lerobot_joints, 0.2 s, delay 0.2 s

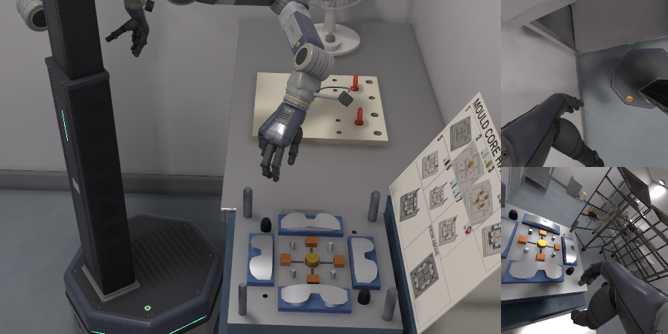R joints 14 71 97 97 -104 -61 57, 118 -586 150, -6 -1 -100, -93 -35 6, 56, tips 15 11 124, 24 82 126, 7 82 125, -10 41 63, -22 40 57. L joints -11 -41 13 135 -1 -100 0, 117 257 63, -67 14 -73, -74 -9 66, 96, tips 15 12 123, 21 -106 124, 4 -106 125, -13 -107 122, -28 -104 102. Torso joints 690. Base. Camera -598 -1546 1087, 43 66 -62, 84 -54 1
{"right_j1.pos": 14.0, "right_j2.pos": 71.4, "right_j3.pos": 96.8, "right_j4.pos": 96.7, "right_j5.pos": -103.8, "right_j6.pos": -60.5, "right_j7.pos": 56.6, "right_grip.pos": 58, "right_thumb_x.pos": 15.3, "right_thumb_y.pos": 11.2, "right_thumb_z.pos": 124.3, "right_index_x.pos": 24.1, "right_index_y.pos": 82.2, "right_index_z.pos": 125.6, "right_middle_x.pos": 6.9, "right_middle_y.pos": 82.2, "right_middle_z.pos": 124.9, "right_ring_x.pos": -9.9, "right_ring_y.pos": 41.0, "right_ring_z.pos": 63.5, "right_little_x.pos": -21.9, "right_little_y.pos": 39.9, "right_little_z.pos": 56.8, "left_j1.pos": -10.9, "left_j2.pos": -40.9, "left_j3.pos": 13.1, "left_j4.pos": 135.3, "left_j5.pos": -0.9, "left_j6.pos": -100.0, "left_j7.pos": -0.5, "left_grip.pos": 100, "left_thumb_x.pos": 15.1, "left_thumb_y.pos": 12.0, "left_thumb_z.pos": 123.1, "left_index_x.pos": 21.1, "left_index_y.pos": -105.7, "left_index_z.pos": 124.2, "left_middle_x.pos": 4.0, "left_middle_y.pos": -106.2, "left_middle_z.pos": 125.3, "left_ring_x.pos": -12.5, "left_ring_y.pos": -106.9, "left_ring_z.pos": 121.5, "left_little_x.pos": -28.1, "left_little_y.pos": -104.4, "left_little_z.pos": 102.2, "t1.pos": 689.8, "forward.pos": 0.0, "left.pos": 0.0, "turn_left.pos": 0.0}

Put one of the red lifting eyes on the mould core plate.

{"right_j1.pos": 13.2, "right_j2.pos": 71.5, "right_j3.pos": 96.5, "right_j4.pos": 95.1, "right_j5.pos": -105.2, "right_j6.pos": -62.2, "right_j7.pos": 59.5, "right_grip.pos": 59, "right_thumb_x.pos": 15.4, "right_thumb_y.pos": 11.1, "right_thumb_z.pos": 124.3, "right_index_x.pos": 24.1, "right_index_y.pos": 82.5, "right_index_z.pos": 125.6, "right_middle_x.pos": 6.8, "right_middle_y.pos": 82.3, "right_middle_z.pos": 124.8, "right_ring_x.pos": -9.9, "right_ring_y.pos": 39.9, "right_ring_z.pos": 66.0, "right_little_x.pos": -21.9, "right_little_y.pos": 39.8, "right_little_z.pos": 59.2, "left_j1.pos": -10.9, "left_j2.pos": -40.9, "left_j3.pos": 13.1, "left_j4.pos": 135.3, "left_j5.pos": -0.9, "left_j6.pos": -100.1, "left_j7.pos": -0.5, "left_grip.pos": 100, "left_thumb_x.pos": 15.1, "left_thumb_y.pos": 12.0, "left_thumb_z.pos": 123.1, "left_index_x.pos": 21.1, "left_index_y.pos": -105.7, "left_index_z.pos": 124.2, "left_middle_x.pos": 4.0, "left_middle_y.pos": -106.2, "left_middle_z.pos": 125.3, "left_ring_x.pos": -12.5, "left_ring_y.pos": -106.9, "left_ring_z.pos": 121.5, "left_little_x.pos": -28.1, "left_little_y.pos": -104.4, "left_little_z.pos": 102.2, "t1.pos": 689.7, "forward.pos": 0.0, "left.pos": 0.0, "turn_left.pos": 0.0}
